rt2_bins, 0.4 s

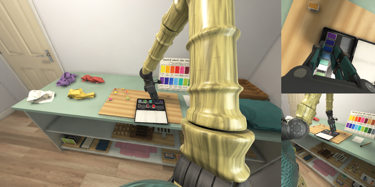R 534 -555 57, -23 -25 -94, -73 68 0, 29. Base. Head -40 36. Camera 117 -57 572, 62 -52 -59, -64 -77 0

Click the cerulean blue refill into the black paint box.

0 128 128 114 127 127 128 214 128 128 128 128 128
